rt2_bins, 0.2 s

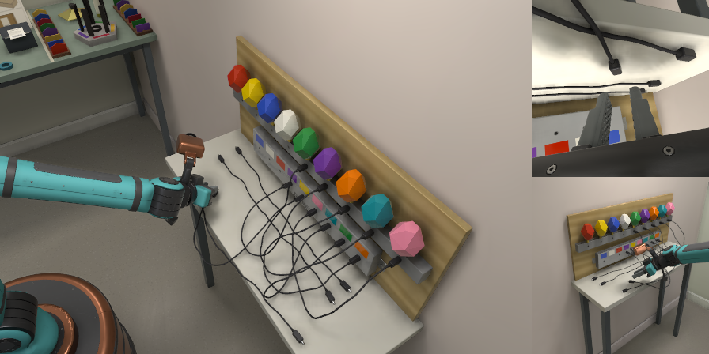R 667 193 875, 48 63 -62, -80 60 0, 22. Camera 682 -624 1761, 13 68 -72, 98 -18 0

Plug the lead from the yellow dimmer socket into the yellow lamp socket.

0 130 130 121 128 128 129 203
